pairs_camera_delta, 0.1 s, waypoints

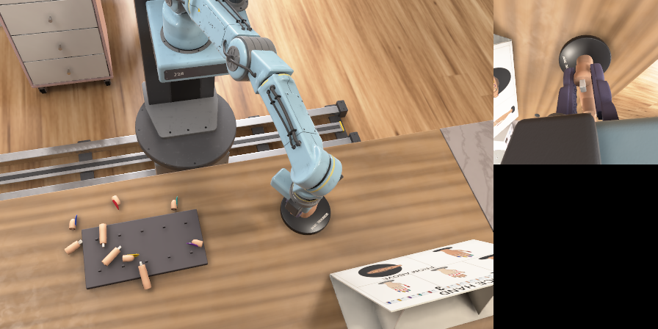R 116 107 1077, -10 49 87, -74 -62 27, 16. Base. Camera 1129, 10 -49 -87

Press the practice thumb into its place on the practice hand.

position x=+8 y=+2 z=+0 rotation rx=-0.1 ry=+0.4 rz=+0.6 grip=-16 | base forward=+0 left=-1 turn_left=+0.0
